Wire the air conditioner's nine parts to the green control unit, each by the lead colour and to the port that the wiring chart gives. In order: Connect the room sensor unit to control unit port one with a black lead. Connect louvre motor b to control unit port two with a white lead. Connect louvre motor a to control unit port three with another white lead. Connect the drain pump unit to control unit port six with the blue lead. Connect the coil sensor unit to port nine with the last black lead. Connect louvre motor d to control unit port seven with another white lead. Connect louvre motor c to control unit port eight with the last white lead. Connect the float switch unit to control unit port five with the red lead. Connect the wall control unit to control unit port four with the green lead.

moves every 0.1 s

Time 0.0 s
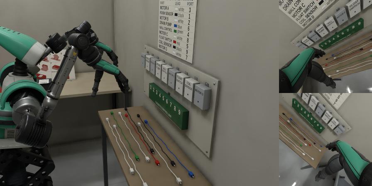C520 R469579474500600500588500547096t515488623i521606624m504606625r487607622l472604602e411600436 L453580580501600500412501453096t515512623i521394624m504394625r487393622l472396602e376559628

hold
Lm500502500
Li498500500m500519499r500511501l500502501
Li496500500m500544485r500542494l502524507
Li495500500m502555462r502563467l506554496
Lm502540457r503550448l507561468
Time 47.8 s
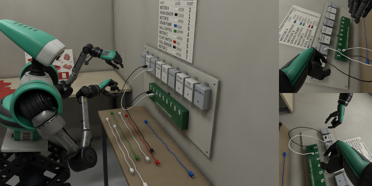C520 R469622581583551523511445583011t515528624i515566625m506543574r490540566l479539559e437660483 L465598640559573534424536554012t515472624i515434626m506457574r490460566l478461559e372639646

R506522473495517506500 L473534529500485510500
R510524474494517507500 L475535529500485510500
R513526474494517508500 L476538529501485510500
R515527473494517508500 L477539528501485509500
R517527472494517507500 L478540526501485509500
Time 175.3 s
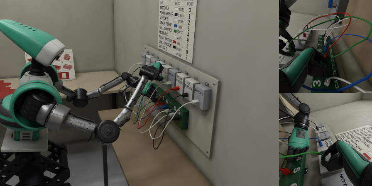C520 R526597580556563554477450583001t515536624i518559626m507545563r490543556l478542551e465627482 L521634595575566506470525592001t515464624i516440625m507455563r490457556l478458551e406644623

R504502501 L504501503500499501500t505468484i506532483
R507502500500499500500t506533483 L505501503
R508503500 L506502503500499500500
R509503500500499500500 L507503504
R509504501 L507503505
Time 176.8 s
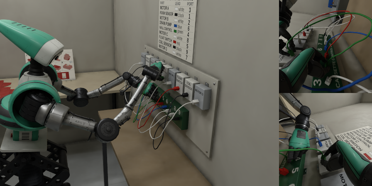C520 R527597580554562556473449582001t518536623i516559625m507545563r490543556l478542551e465626483 L523634596575566506470526592000t516463623i516440625m507455563r490457556l478458551e408642622

Rt501532484i507466482
hold
hold
R509507500501500497500 L506503504500499501500
R509507499501499494500 L505502503500498501500
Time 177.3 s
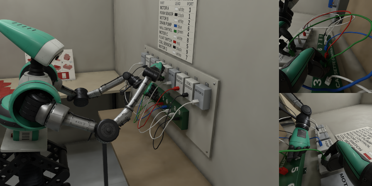C520 R528598580555561557472449581001t517536623i516559625m507545563r490543556l478542551e465626483 L523634596575566506470526592000t516463623i516440625m507455563r490457556l478458551e408642622

R509507499501497495500 L505502502
R510506499500497498500 L504502502500499501500
R509506500500501499500
R508506501500505499500 L504502502
R508506501500505501500
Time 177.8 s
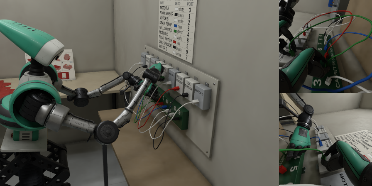C520 R528598580558557558468450580001t517537623i516559625m507545563r490543556l478542551e464628483 L523634595574567507469525592001t516463623i516440625m507455563r490457556l478458551e408642622

R509505501499503503500
hold
R509505501 Lt504469485i506533482
Rt501532484i507465481
hold
Rt501530485i507466482 Lt504470486i506532483
R508505501499502501500t501528487i506468484 Lt504472488i505530485
R506504501499503501500t500527488i505470485 Lt504473488i505528486
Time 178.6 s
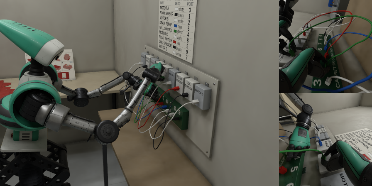C520 R528598580557559557470449581001t516536623i516559625m507545563r490543556l478542551e465627483 L523634595574567507469525592001t516464624i516440625m507455563r490457556l478458551e408642622

R505503501499503501500t500526489i505471486 Lt504474489i505527487
R504502501499503502500t500526489 L503502502t503475489
R502502501499503502500t500526489i504472487 L502501502500500500500t503475490i505526488
R501501501499502502500t500525489i504473487 L501501501500501500500
R500500500 L499500500t504476490
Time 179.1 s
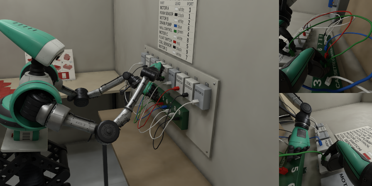C520 R528598580558561554475450583001t515536624i517559625m507545563r490543556l478542551e465627482 L523634595574567506470525592001t515464624i516441625m507455563r490457556l478458551e408642622

R498500500 L498499500
hold
Rt502522491i504477490
Rt501514495i502484494m500500499
Rt501511497i502488496 Lt504476490i505525488
hold
Rt502512496
R499499499t502512496
hold
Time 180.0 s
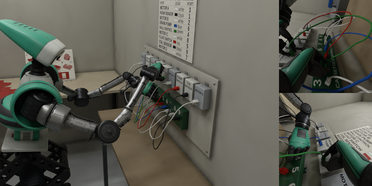C520 R528598580558561554476450583003t514535624i516559626m507545562r490543556l478542551e465627482 L523634595574567506470525592001t515464624i516440625m507455563r490457556l478458551e407643623

R498499500
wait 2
R499499500t501506498i501494498 Lt502488496i502513495
Rt501500500i500500501 L499500500t500499500i500500501
Rt500499500i500501500 L500500500t500501500i500499500
R499499499t500499500i500501500 L499499500t500502500i500499500
R494494495t500499500i500502499 L493493500i500499499
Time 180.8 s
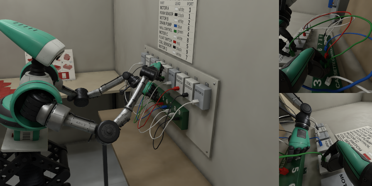C520 R527597580558561554476450583006t514532624i516561626m507545562r490543556l478542551e465627482 L523634595574567506470525592005t515467624i515438625m507455563r490457556l478458551e407643623

R488488489t500498500i499503500 L484486499t500502500i500498500
R481484485500501500500t500496500i499504500 L473481496t500503500i500497500
R478484485501502499500m500499503r500498502l500499502 L465480493501498500500t500504500i500498500m500500502r500501501l500501501
R476488487501502499500t501498500m500499507r500499504l500499503 L457481489502497500500m500502504r500500503
R476491489500502499500m500499505r500498507l501498506 L452482487502496500500t500502500m500501507r500501504l500502505
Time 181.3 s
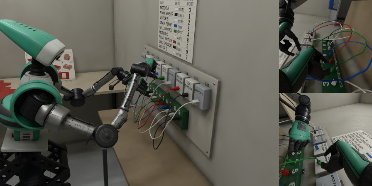C520 R517591573560560553477449583011t514529624i515566626m507544567r490542559l478541553e464628476 L506625592575566510467524591010t515471624i515435625m507457566r490457558l478459552e400645628

R476492489500502500500m500498505l501499504 L450482487501497501500m500500504r500503505l501501504e479508509
R476491488500502501500m499500506r500500504l500500503 L450481488501498502500t500501500m500500503r500502506l501502504
R477491487499501502500r500500502l500500502 L450480489501499503500m499500502l501500504
R478490486498500502500r500500502 L451478491500500504500l500500504
R478490484498499502500m500501502 L454478495m500500502r500500502l500500502
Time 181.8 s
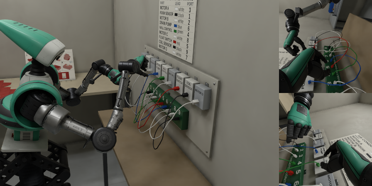C520 R505586566560562551480450584011t514528624i515566626m506543573r490541564l478540558e463629470 L480614586572568512464522591011t515471624i516435625m506457571r490459565l479461559e391646633

R479490481499498502500t501500500r500500502l501500501 L459478500499502503500m500500502l500500501
R482492478499498501500m500500501r500499501 L470480509499503501500m500500502e492496508
R485494476500498499500 L482483517498504499500m500500502e491499505
R489496478501497499500l500499501 L492488520498503498500
R493498482 L498492519498503498500m500499502
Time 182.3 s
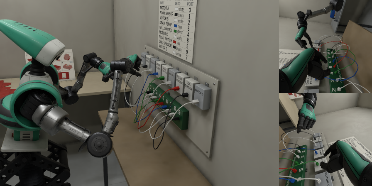C520 R497582555558561553476450583011t515528624i515566626m506543574r490540566l479539559e461629461 L468606592574567507469525592011t515472624i516435625m506457573r490460566l479461559e386645637

R497498490500499500500 L500496512m500499501
hold
hold
R500500500
hold
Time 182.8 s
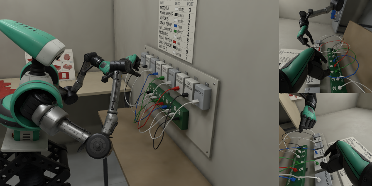C520 R496582554558561554476450583011t515528624i515566626m506543574r490540566l478539560e460629460 L469605594574567506470525592011t515472624i516435625m506456574r490460566l479461559e385645638

L500499500
hold
hold
hold
hold
hold
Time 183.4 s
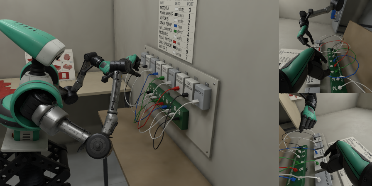C520 R496582554558561553476450583011t515528624i515566626m506543574r490540566l478539560e460629460 L469605594574567506470525592011t515472624i516435625m506456574r490460566l479461559e385644638

hold
hold
hold
hold
hold
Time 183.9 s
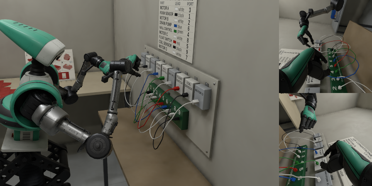C520 R496582554558561553476450583011t515528624i515566626m506543574r490540566l478539560e460629460 L469605594574567506470525592011t515472624i516435625m506456574r490460566l479461559e385644638

done
